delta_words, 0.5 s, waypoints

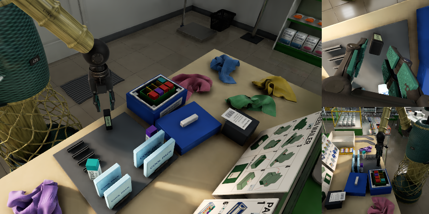R -190 602 628, 1 100 0, 97 0 25, 40. Base. Camera 756, 4 69 72, 100 -6 0

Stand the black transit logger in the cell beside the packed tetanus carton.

R right 2 down 39 away 1 ccw 1 B500500500
